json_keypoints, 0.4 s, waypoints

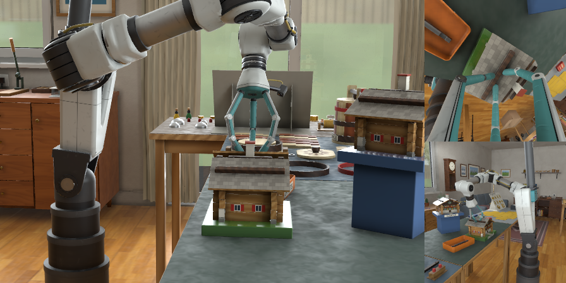R 439 -65 147, -1 -43 -90, -3 -90 43, 27, tips 0 -7 199, 23 14 199, -22 14 199. Base. Camera 432 -1606 425, -5 99 -16, 100 6 1
{"arm": {"points": [440.3, -13.4, 255.4, 439.4, -43.4, 136.9, 437.9, -85.8, 156.9], "thumb": [0.0, -6.8, 199.3], "index": [22.7, 13.7, 198.6], "middle": [-22.4, 13.9, 198.9]}, "base": [0.0, 0.0, 0.000]}

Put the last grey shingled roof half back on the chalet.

{"arm": {"points": [439.7, -16.3, 247.0, 439.3, -53.9, 131.9, 438.4, -82.9, 145.9], "thumb": [0.0, 1.2, 196.3], "index": [20.5, 8.2, 197.4], "middle": [-19.0, 8.1, 198.3]}, "base": [0.0, 0.1, 0.000]}
